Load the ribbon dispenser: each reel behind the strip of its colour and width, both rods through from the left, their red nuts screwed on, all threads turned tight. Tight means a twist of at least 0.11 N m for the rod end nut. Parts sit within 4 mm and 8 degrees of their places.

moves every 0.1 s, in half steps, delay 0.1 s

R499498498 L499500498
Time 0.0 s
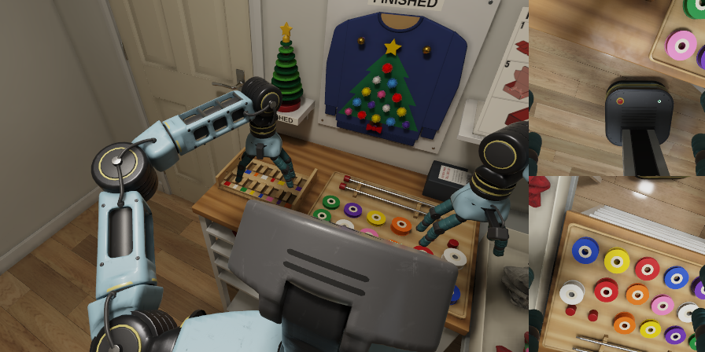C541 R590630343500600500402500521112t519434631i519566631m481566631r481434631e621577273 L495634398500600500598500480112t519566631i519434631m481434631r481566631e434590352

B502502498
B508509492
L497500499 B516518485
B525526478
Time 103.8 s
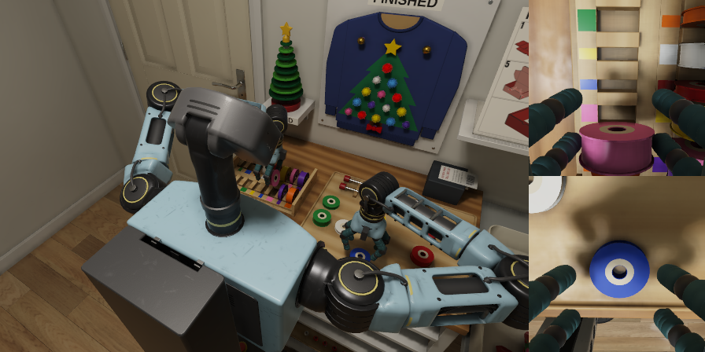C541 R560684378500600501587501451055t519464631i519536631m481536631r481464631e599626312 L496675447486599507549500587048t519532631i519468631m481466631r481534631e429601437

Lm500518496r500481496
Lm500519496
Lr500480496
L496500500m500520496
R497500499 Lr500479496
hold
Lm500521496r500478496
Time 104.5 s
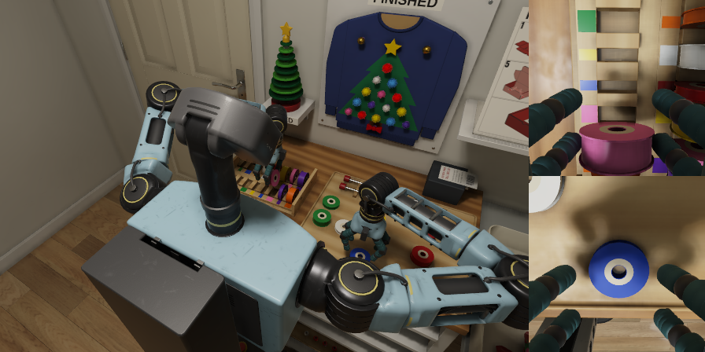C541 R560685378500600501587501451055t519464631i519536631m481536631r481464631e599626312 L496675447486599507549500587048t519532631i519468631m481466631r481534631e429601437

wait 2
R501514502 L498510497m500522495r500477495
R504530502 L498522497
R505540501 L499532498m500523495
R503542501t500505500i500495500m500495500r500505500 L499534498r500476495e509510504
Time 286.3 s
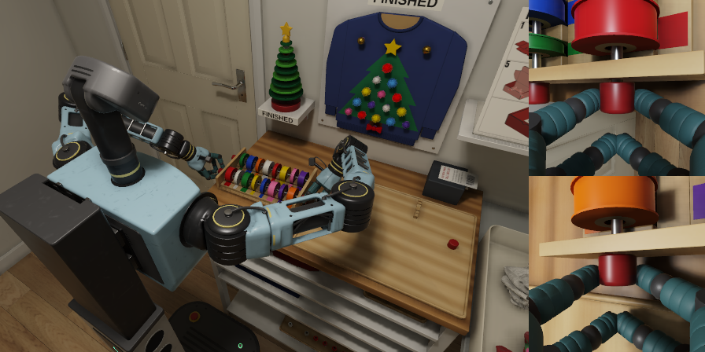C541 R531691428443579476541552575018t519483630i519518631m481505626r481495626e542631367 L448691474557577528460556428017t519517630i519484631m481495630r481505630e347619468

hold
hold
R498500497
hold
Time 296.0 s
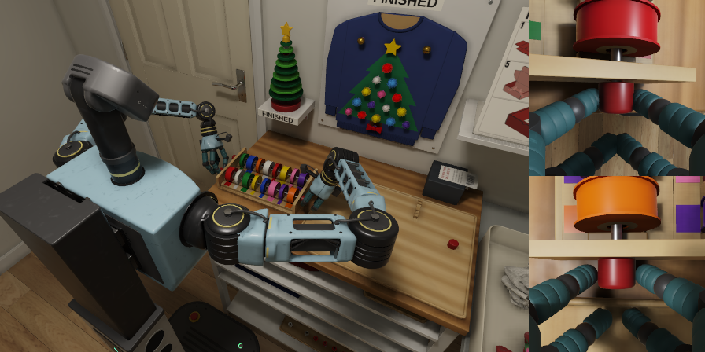C541 R530691428467593518548500588025t519479631i519521631m481511631r481489631e545627343 L448691473514585449456459420017t519516630i519483631m481495630r481505630e372621474

Rm500494500r500505500
Rt500504499i500493498m500493497r500506497
Rt500516494i500477491m500479487r500521488
Rt500525489i500464481m500467475r500533476
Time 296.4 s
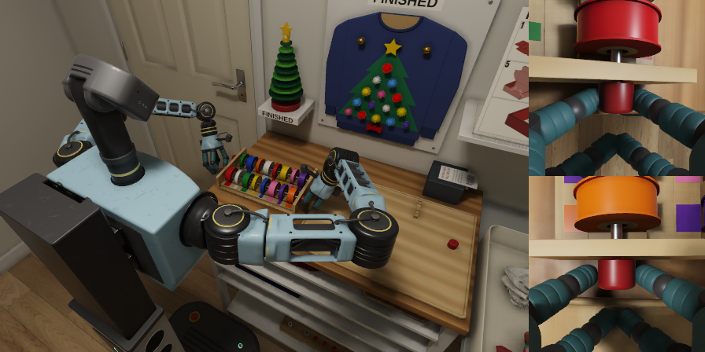C541 R531691428467593518548500588022t519481631i519519630m481506631r481493631e545627343 L449691473514585449456459420017t519516630i519483631m481495630r481505630e372621474

Rt500526486i500462476m500465471r500536471
Rt500525487i500462476r500535472
L497498499507500496500
Rt499524488m500466472 L497498499517500490500
L495498499534500482500t500477489i500541472
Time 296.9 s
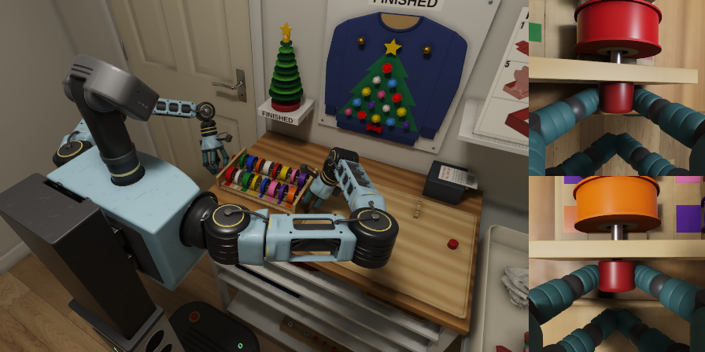C541 R530691428467593518548500588017t519484629i519517630m481504630r481495630e545628343 L449691473516586452455463419017t519516630i519483631m481495630r481505630e371621474

L493498497549500473500
L492496495560500469500e428464485
L494496494566500463500
L494496494561500466500
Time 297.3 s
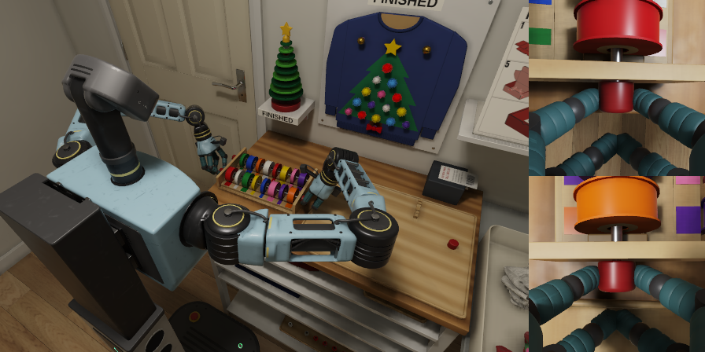C541 R530691428467593518548500588017t518483629i519517630m481504630r481495630e545627343 L448692473528593476453492412017t519516630i519483631m481495630r481505630e363617473

L496498493552502469500
L497496495536502478500
hold
hold
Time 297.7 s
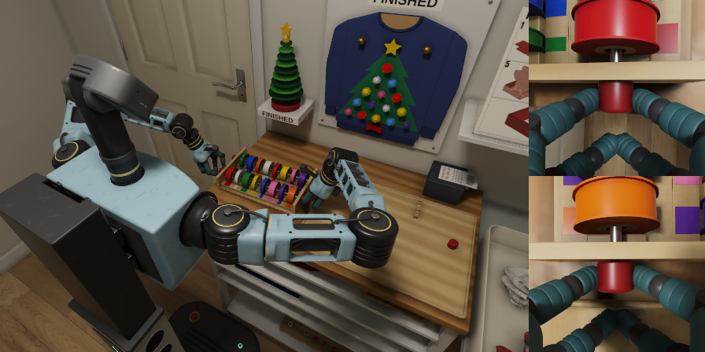C541 R530691429467593518548500588017t518483630i519516629m481504630r481495630e545627343 L449691473543590501453523415017t519515630i519483631m481495630r481505630e354614470

hold
Li501542471
Rt501526487i500464478
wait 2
Rt500514494i500480491m500480488r500520488
Rt499500500i500499500m500499500r500499500
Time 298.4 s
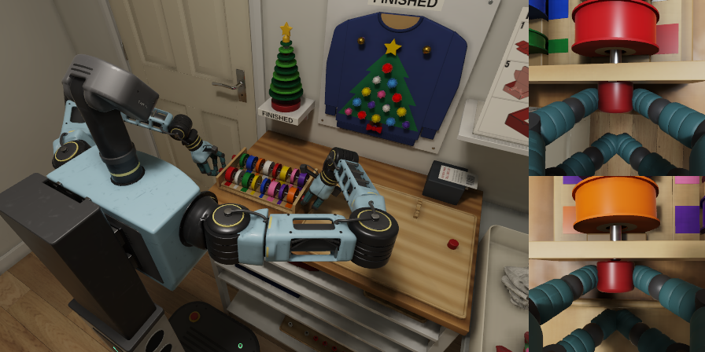C541 R530691429467593518548500588017t519483630i519516629m481504630r481495630e545627343 L449691473544590503453525415017t519515630i519483631m481495630r481505630e353614470

Rt500498500i500502500m500502500r500498500
Rt500496500i500504500m500504500r500496500
Rt500494500i500506500m500512500r500489500
Rt500493500i500507500m500515500r500487500
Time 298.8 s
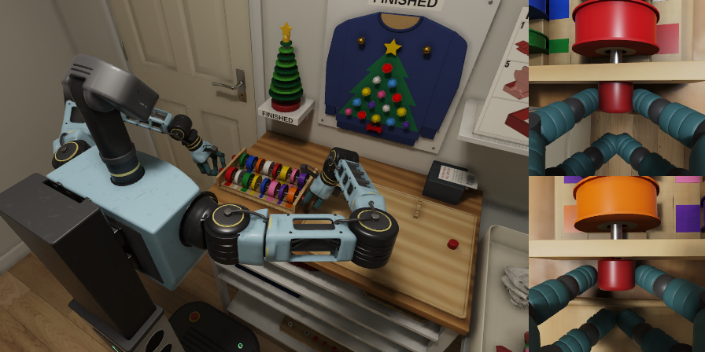C541 R531691428467593518548500588025t518479630i519520630m481508630r481491630e545627343 L449691473544590503453526415017t519516630i519483631m481495630r481505630e353614470

Rt500498501i500505501 Li501542471
Rt500502500i500500501m500508500r500493500 Li501542471
Ri500498501 Li501542471
Rt500502500 Li501542471
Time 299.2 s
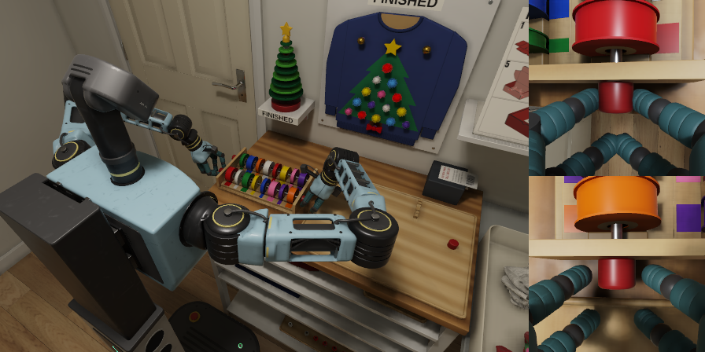C541 R531691428467593518548500588032t518476631i519525631m481521631r481479631e545627343 L449691473544590503453526415017t519516630i519483631m481495630r481505630e353614470

Li501542471
Li501542471
Li501542471
Li501542471
Li501542471
Li501542471
Li501542471
Li501542471
R499500498 Li502542471
Li502542470
Li502542470
Li502542470
Li502542470
Li502542470
Li502542470
Rt500497500i500503500m500504500r500496500 Lt499483493i501534480m500528481r500473481
Lt500494498i501513495m500510495r500490495
R501494497 L498498497496500500500t500501500i500499500m500499500r500501500
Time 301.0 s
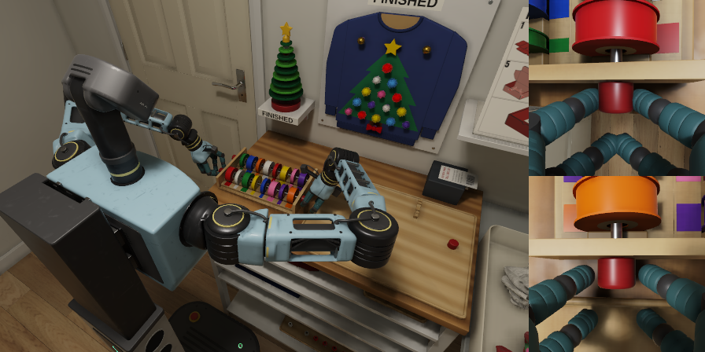C541 R531691428467593518548500588032t518476631i519524631m481524631r481476631e545627343 L449691473544590503453526415017t519516630i519483631m481495630r481505630e353614470

R506476494 L498498497494500501500t500503500i500497500m500497500r500503500
R513456490499502498500 L499498498490500503500t500500499i500500499m500500499r500500499
R518442487493520500500 L499500498490500506500t500501500i500499500m500499500r500501500
R521438485484542500500 L497496499488500507500t500509501i500492500m500485501r500515501
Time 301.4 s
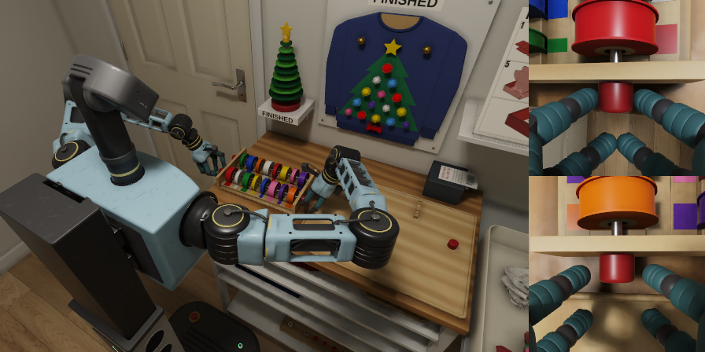C541 R532687427467593518549500587035t518474631i519526631m481526631r481474631e545626341 L448691473543590500453522414022t519518630i519480631m481493630r481507630e353614470

R534442482475568501500 L491480501490500506500t500513501i500490500m500483501r500517501
R548452478467590503500e500478493 L486462508t500508501i500493500m500485501r500515501e495496496
R564464471463604504500e497480495 L494456529493500504500t500501500i500499500e499488498
R573474466460608503500e499482498 L511460554490500506500i500501500m500495500r500505500e525488506
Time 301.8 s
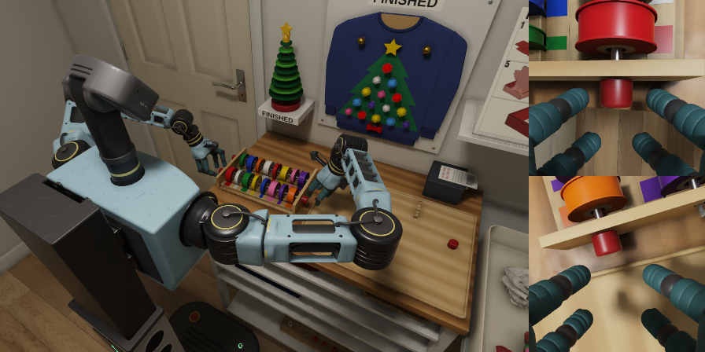C541 R537679425472595517574510566035t518474631i519526631m481526631r481474631e545624339 L447689473540592495453516413041t519529631i519472631m481478631r481522631e353614470

R582482465459610501500 L531468579485500509500t500499500e559494516
R584484466459612501500 L545476594483500510500e582502521
R584486466459612501500 L546482589484500508500
R585486463462608499500 L539486572487500505500m500499500r500501500
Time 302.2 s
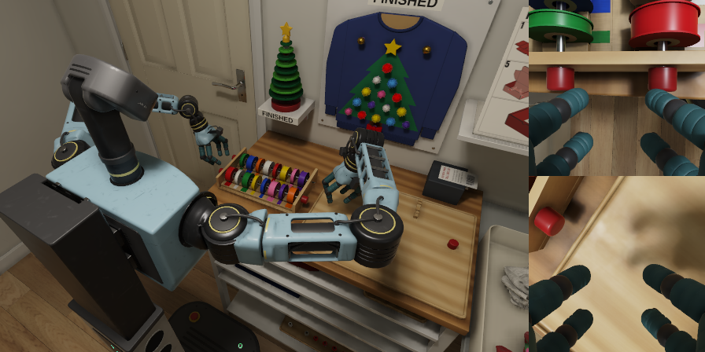C541 R551675419479597509598521504035t518474631i519526631m481526631r481474631e545621339 L451683485535593488452507413038t519527631i519473631m481474631r481526631e360613472

R588488459478594487500 L524490544492500502500
R592490455496578470500
R595494453510564454500
R597496452517558446500
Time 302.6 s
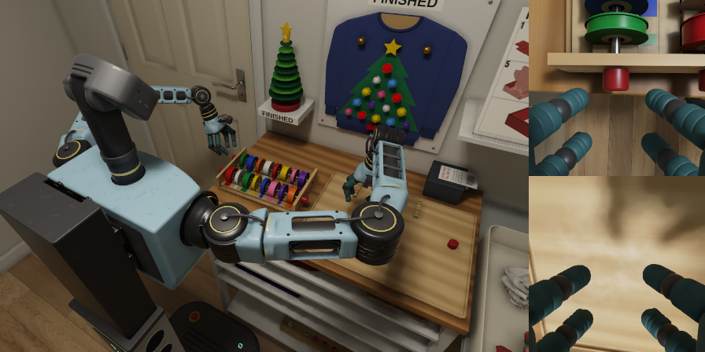C541 R566673413488599505584513448035t518474631i519526631m481526631r481474631e545620338 L456681495532593481452499412038t519527631i519473631m481473631r481527631e370614473

R598496453517554443500
R599498455519552442500 L498500501
R599498455519552442500
R599500455519552442500
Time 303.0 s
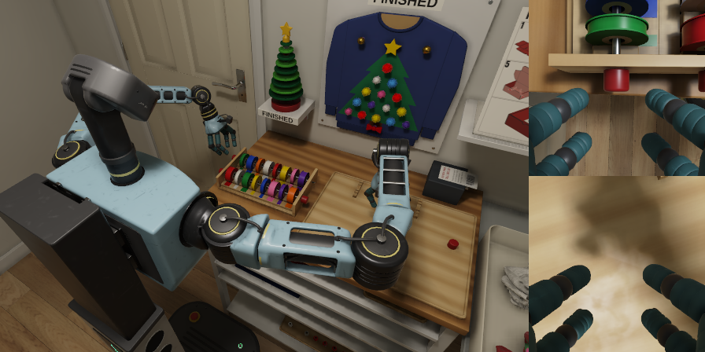C541 R584673405522597513564496423035t518474631i519526631m481526631r481474631e543622327 L456681495533593482452500412038t519527631i519473631m481473631r481527631e370614473

R599502455517552443500
R597506456519552442500
R594516458519552442500
R591528462519552442500
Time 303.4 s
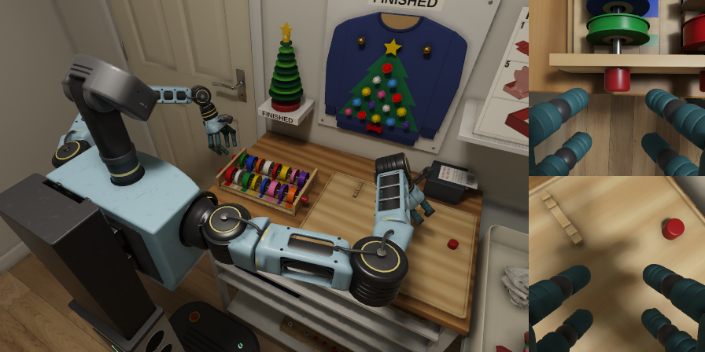C541 R602673397555583510534489406035t518474631i519526631m481526631r481474631e541624321 L457681495533593482452500412038t519527631i519473631m481473631r481527631e370614473

R588540464517550443500
R583544467517548446500
R569542471513540452500e517512555
R554534477510532462500
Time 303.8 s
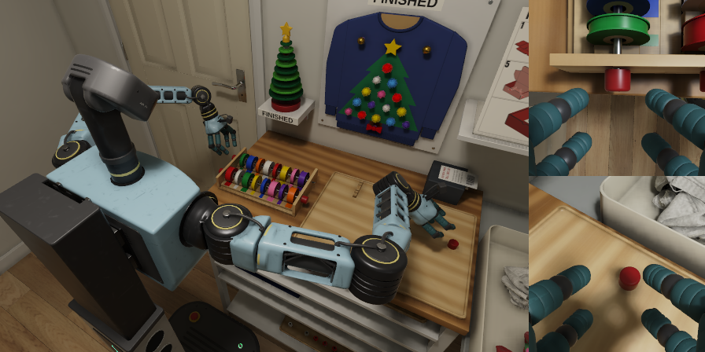C541 R619679390579561496500494400035t518474631i519526631m481526631r481474631e543626325 L457681495533593482452500412038t519527631i519473631m481473631r481527631e370614473

R531520486506520475500
R515508494
hold
hold
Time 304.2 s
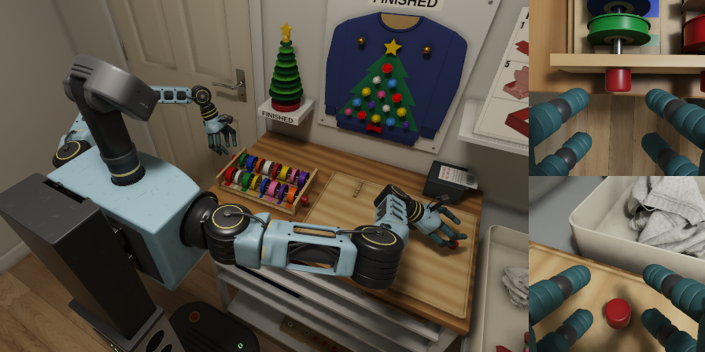C541 R626683387587548487485500401035t518474631i519526631m481526631r481474631e544627332 L457681495533593482452500412038t519527631i519473631m481473631r481527631e370614473

hold
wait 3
R496498500
hold
hold
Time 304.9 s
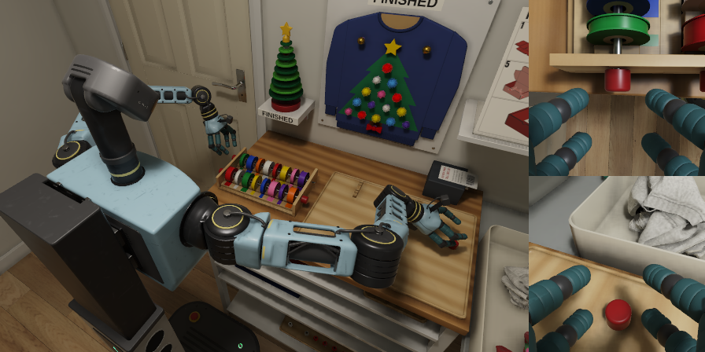C541 R626683387587547486485500401035t518474631i519526631m481526631r481474631e544627332 L457681495533593482452500412038t519527631i519473631m481473631r481527631e370614473

hold
R510510497 L500518496
R519522493 L503534493
R524530493 L505542492
R520530495t500506500i500494500m500495500r500505500 L508538493
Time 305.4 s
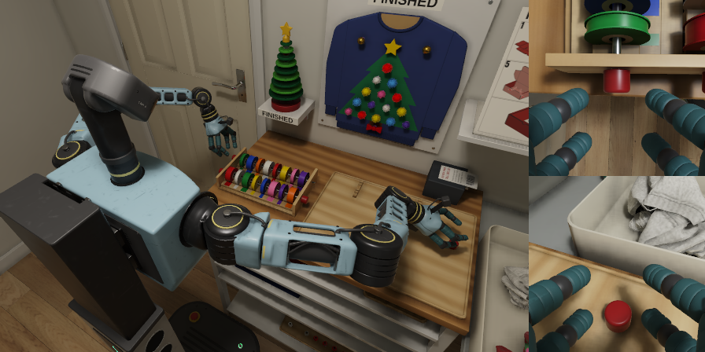C541 R628686387587547486485499401035t518474631i519526631m481526631r481474631e545628334 L457685494533593482452500412038t519527631i519473631m481473631r481527631e371616474

R514528496t500511500i500489500m500489500r500511500 L509534492
R510524497m500489500r500511500 L511530491500500500500t500496500i500504500m500504500r500496500
R505516497t500503499i500495499m500495499r500505499 L508520493497500502500t500497500i500506499m500506499r500494499
R501508497t500504498i500492497m500492497r500508497 L502508496493500504500t500497500i500504500m500503500r500497500
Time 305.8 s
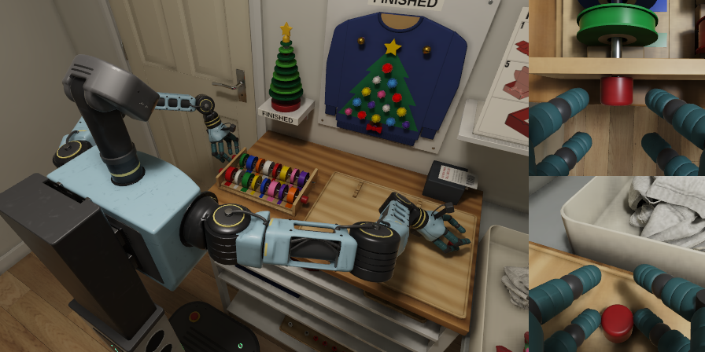C541 R631690386587547486485499401018t518483631i519518631m481519631r481481631e545630337 L459690493533593482452500412037t519526631i519473631m481474631r481526631e373618474

L499502498488500507500t500497499i500505499m500505499r500495499
L500500500485500509500t500500501i500500501m500500501r500500501
L498500501480500510500t500500501i500499500m500499500r500501500
R497498499 L498500501478500511500
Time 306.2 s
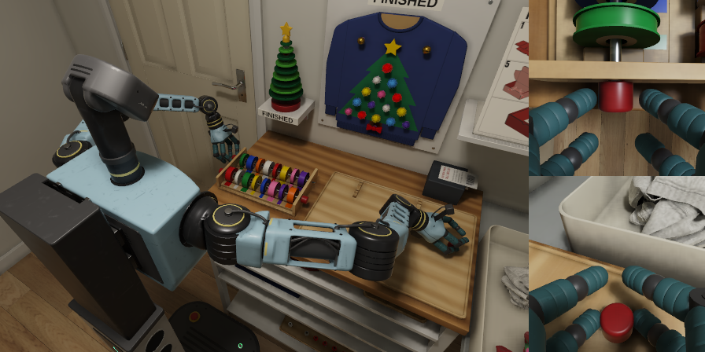C541 R631691386587547487485500401007t518487629i519511628m481519630r481481630e545630337 L459691493528593475452491413029t519523631i519478631m481478631r481522631e378620474

R497484499 L498500501478500511500t500499500m500499500r500501500
R499466498501500502500 L500498500481500511500
R499446498504504511500 L499500498481500511500
R494434501509506523500 L499498498481500511500
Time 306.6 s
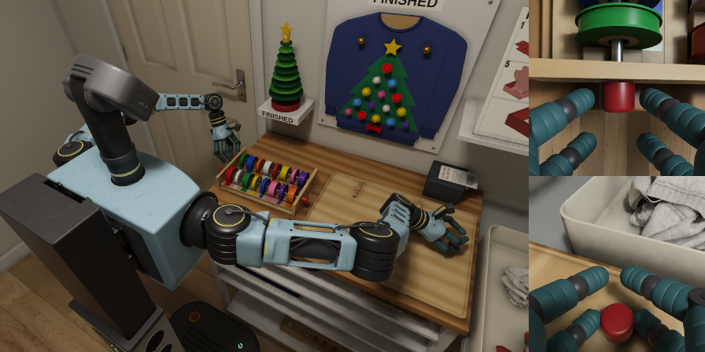C541 R632689386587547487485500401007t518487629i519510628m481519630r481481630e545629336 L459691493523591465453479414030t519523632i519477631m481477631r481523631e382623474

R481434511513510537500 L497498499482500509500
R467440522517514548500 L497498499485500506500
R448458538519516556500
R430474551520516560500
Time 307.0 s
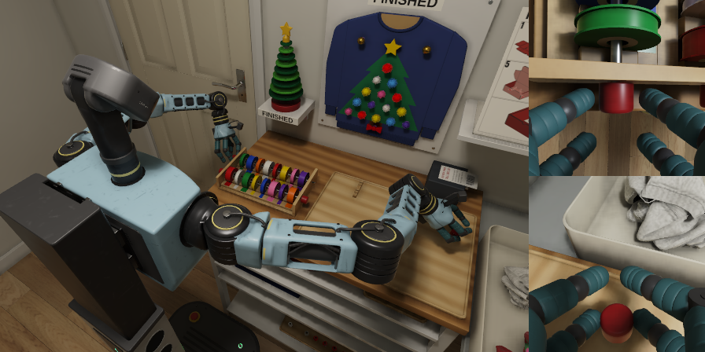C541 R628679388573566486478503403007t518487629i519510628m481519630r481481630e545625335 L459691493518587455455466418030t519523631i519477631m481477631r481523631e390626473

R419488560521516562500
R412492564521516562500
R411496562521516562500
R411498562521516562500
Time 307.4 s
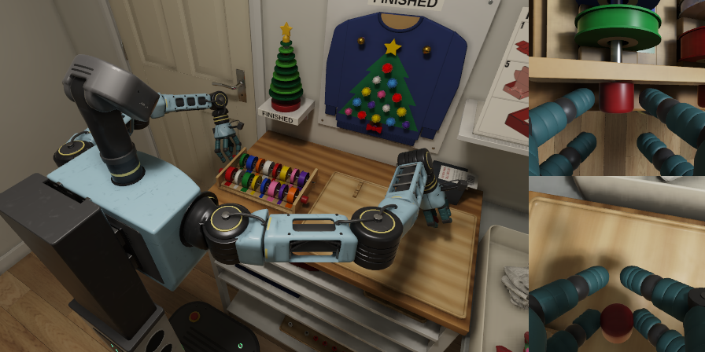C541 R617677397548587489469505405007t518487629i519510628m481519630r481481630e545623340 L459691493518587454455466418030t519523631i519477631m481477631r481523631e390626473

R411498562521516562500
R411498562521516562500
R415500557519516559500
R421502554517514553500
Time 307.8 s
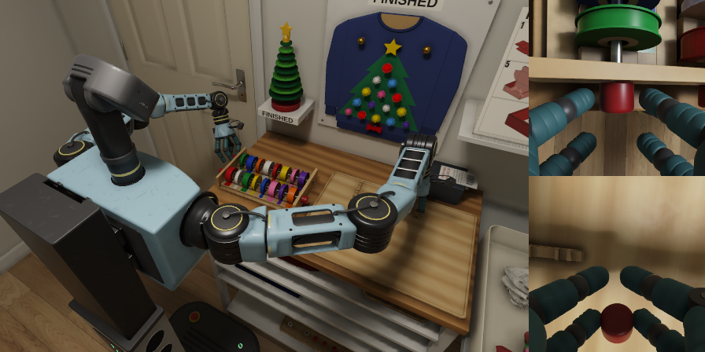C541 R600677409510600499457503410007t518487629i519510628m481519630r481481630e545623351 L459691493517587454455466418030t519523631i519477631m481477631r481523631e390626473

R425506550515508540500
R428508548512504528500e499506522
R428512548511502522500e500504512
R430512546510502520500
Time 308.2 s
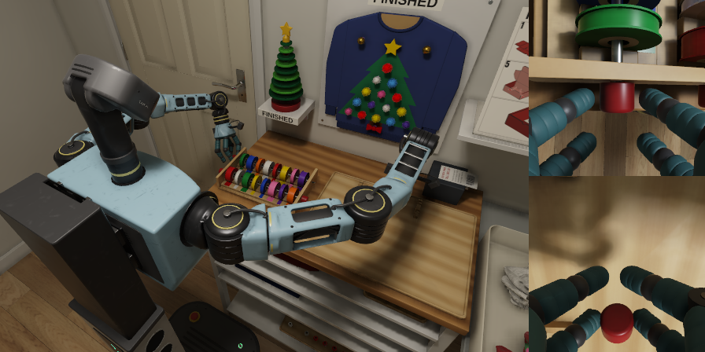C541 R587678418487599507453500412007t518487629i519510628m481519630r481481630e545624355 L459691493517587454455466418030t519523631i519477631m481477631r481523631e390625473

R430514546510500520500
R430512546509500518500
R430512546510500517500
R430512546510500517500
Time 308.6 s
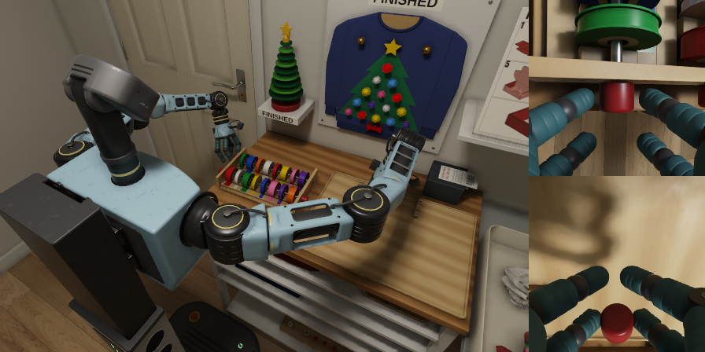C541 R577681425478597512452500412007t518487629i519510628m481519630r481481630e545625356 L459691493517587454455466418030t519523631i519477631m481477631r481523631e390626473

R432514545511500519500
R431514544511500519500 Lt500494500i500505500m500505500r500495500
R432514545511500519500
R432516543510500517500 Lt500494500m500505500r500495500
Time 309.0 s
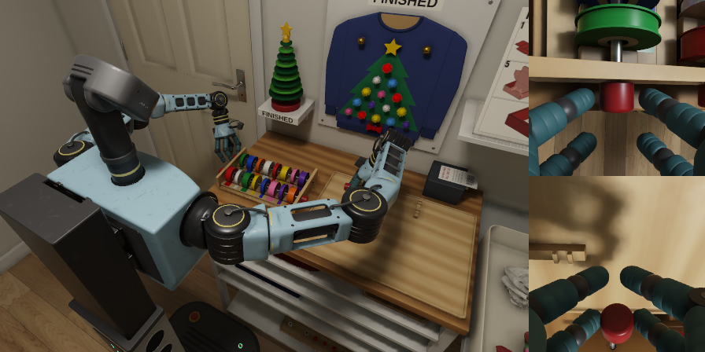C541 R564683434467593518452500412007t518487629i519510628m481519630r481481630e544628358 L459691493518587454455466418025t519520632i519479631m481479631r481521631e390626473

R441522538508500514500 Lt500499499i500505500m500505500r500495500
R452528529506500510500 Li500499500m500505500r500495500
R467534519 Lm500505500r500495500
R477536512502500503500 Li500499500m500505500r500495500
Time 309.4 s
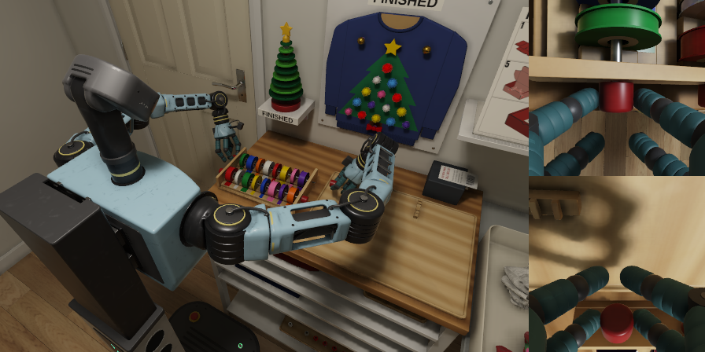C541 R555687440460589522452500412007t518487629i519510628m481519630r481481630e544631359 L459691493518587454455466418022t519518631i519481631m481484631r481516631e390626473

R485526506 Lm500505500r500495500
Lt500501500m500505500r500495500
Lm500505500r500495500
Lm500505500r500495500
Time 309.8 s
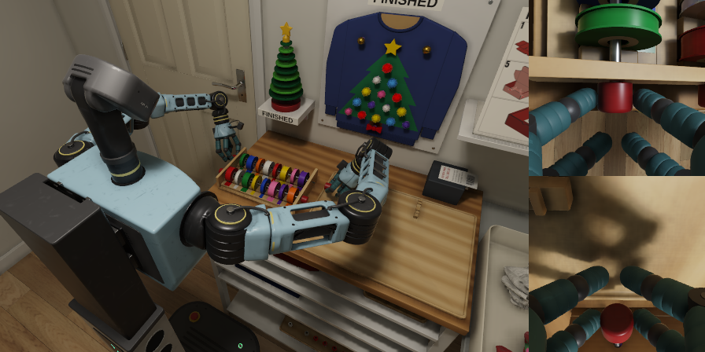C541 R553692442459588522452500412007t518487629i519510628m481519630r481481630e543633361 L459691493518587454455466418023t519519631i519479631m481490631r481510631e390626473

Lm500505500r500495500
Lt500498499i500505498m500503498r500497498
Lt500494499i500511497m500508496r500492496
Li500511497
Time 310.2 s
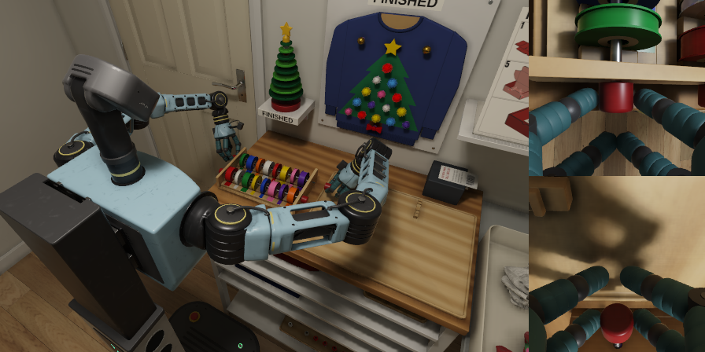C541 R553692442459588523452500412007t518487629i519510628m481519630r481481630e543633360 L459691493518587454455466418023t519519631i519480631m481493631r481507631e390626473

hold
Lt500494498
hold
hold
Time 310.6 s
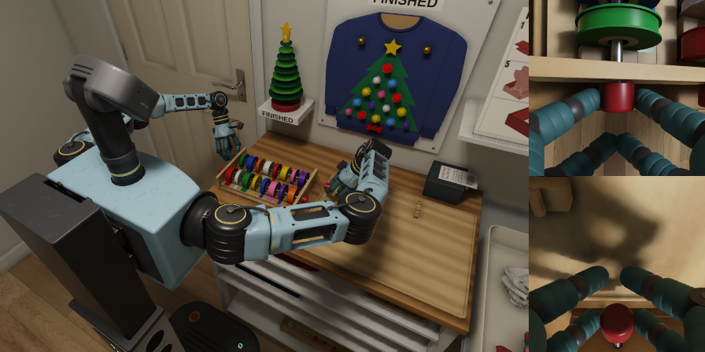C541 R553692442459588523452500412007t518487629i519510628m481519630r481481630e543633360 L459691493518587454455466418019t519518631i519482631m481494631r481506630e390626473

hold
hold
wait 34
R496498500
R489498502
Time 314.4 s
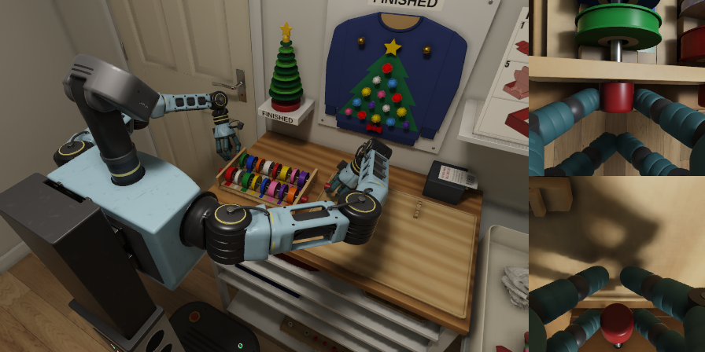C541 R553692442459588523452500412007t518487629i519510628m481519630r481481630e543633360 L459691493518587454455466418019t519517631i519482631m481494631r481506630e390626473

R486498504
R484498505
R484498505
R484498505
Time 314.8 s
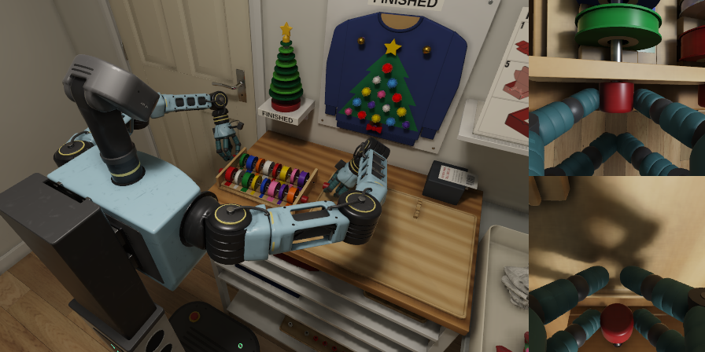C541 R551692443459588523452500412007t518487629i519510628m481519630r481481630e543633360 L459691493518587454455466418019t519517631i519482631m481494631r481506630e390626473

R484500505
R485500506
R485498506
R485498506
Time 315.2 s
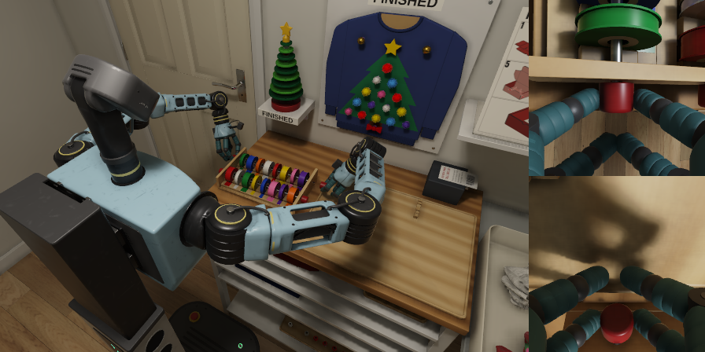C541 R549692444459588522452500412007t518487629i519510628m481519630r481481630e543633361 L459691493518587454455466418019t519517631i519482631m481494631r481506630e390626473

R484498505
R484498505
R484498505
R485498506
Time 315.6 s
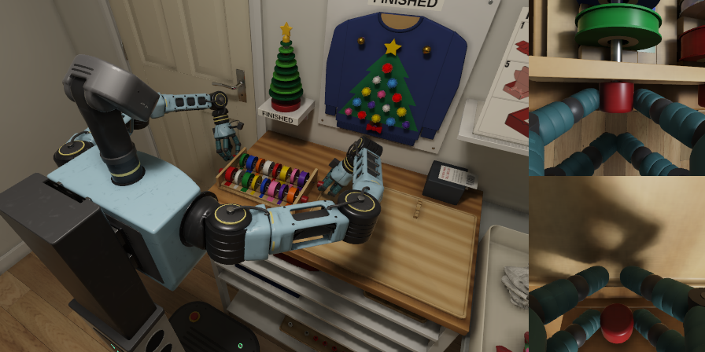C541 R547692445459588523452500412007t518487629i519510628m481519630r481481630e543633361 L459691493518587454455466418019t519517631i519482631m481494631r481506630e390626473

R487498505
R487498505
R488498503
R488498503
